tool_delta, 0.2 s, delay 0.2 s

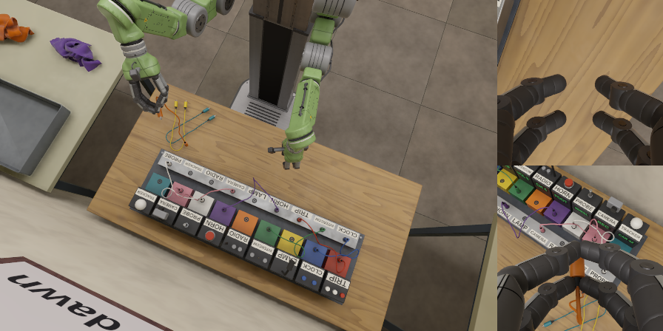R -270 758 370, 13 79 -60, -98 0 -21, 0, tips 18 -4 145, 18 5 146, -18 6 146, -18 -12 147. L 155 1071 303, 0 100 0, -8 0 100, 24, tips 18 20 147, 18 -20 146, -18 -20 146, -18 20 147. Base. Camera 1237, 0 97 25, 100 0 0

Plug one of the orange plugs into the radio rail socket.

R521502477496501506500t500524484i500464474m500463473r500540473 L500500500500500500501t500500500i500499500m500500500r500500500 B500500500
